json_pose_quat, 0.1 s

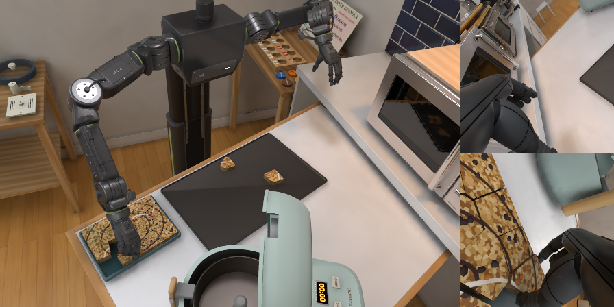R 560 -549 32, 12 -37 -92, 95 32 -1, 28, tips 13 12 105, 13 67 105, 6 38 54, -8 36 48, -18 35 43. L 401 298 297, 0 -1 -100, -100 0 0, 81, tips 13 10 103, 18 -89 104, 3 -90 105, -11 -90 102, -24 -88 86. Base. Camera 1141 -608 991, -58 40 -71, 53 85 5
{"right": {"position": [0.560, -0.549, 0.032], "rotation": [0.159, 0.573, 0.795, -0.118], "gripper": 0.028, "thumb": [0.013, 0.012, 0.105], "index": [0.013, 0.067, 0.105], "middle": [0.006, 0.038, 0.054], "ring": [-0.008, 0.036, 0.048], "little": [-0.018, 0.035, 0.043]}, "left": {"position": [0.401, 0.298, 0.297], "rotation": [0.002, 0.708, -0.707, 0.003], "gripper": 0.081, "thumb": [0.013, 0.010, 0.103], "index": [0.018, -0.089, 0.104], "middle": [0.003, -0.090, 0.105], "ring": [-0.011, -0.090, 0.102], "little": [-0.024, -0.088, 0.086]}, "base": [0.000, 0.000, 0.000]}

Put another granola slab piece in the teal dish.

{"right": {"position": [0.561, -0.548, 0.031], "rotation": [0.158, 0.576, 0.793, -0.119], "gripper": 0.013, "thumb": [0.014, 0.019, 0.104], "index": [0.013, 0.059, 0.104], "ring": [-0.008, 0.035, 0.049]}}
